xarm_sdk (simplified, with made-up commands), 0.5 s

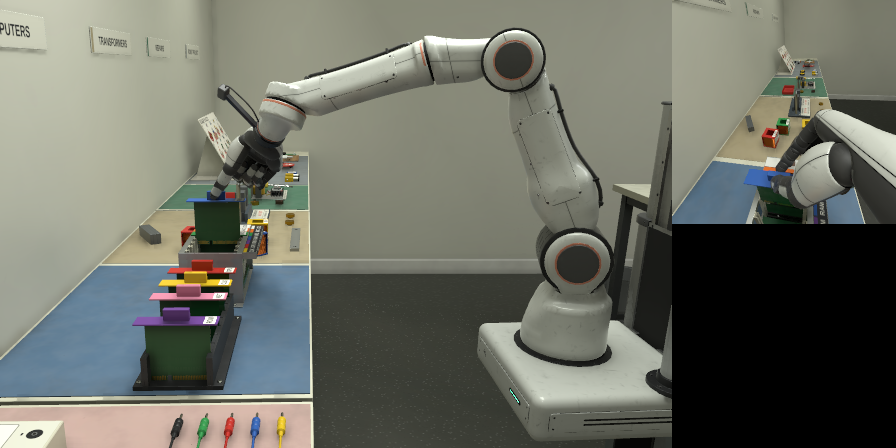R 718 -329 227, 59 -10 -80, -16 -99 1, 0, tips 21 53 177, 23 78 179, 9 64 89, -14 61 80, -31 59 72. Camera 566 961 492, -8 -96 -26, -100 8 2
arm.set_servo_cartesian([718.0, -328.7, 226.9, 179.4, -37.0, -8.7])
arm.set_gripper_position(0)
arm.move_thumb(21.4, 52.7, 176.5)
arm.move_index(22.9, 78.2, 178.5)
arm.move_middle(9.2, 64.4, 89.1)
arm.move_ring(-14.1, 60.7, 79.8)
arm.move_little(-31.0, 59.5, 72.4)

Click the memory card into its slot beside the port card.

arm.set_servo_cartesian([717.8, -328.3, 163.2, 173.7, -37.4, -5.2])
arm.set_gripper_position(2)
arm.move_thumb(22.4, 68.2, 171.2)
arm.move_index(24.9, 63.1, 173.2)
arm.move_middle(9.2, 64.3, 88.8)
arm.move_ring(-14.8, 60.4, 80.2)
arm.move_little(-30.2, 59.0, 72.9)
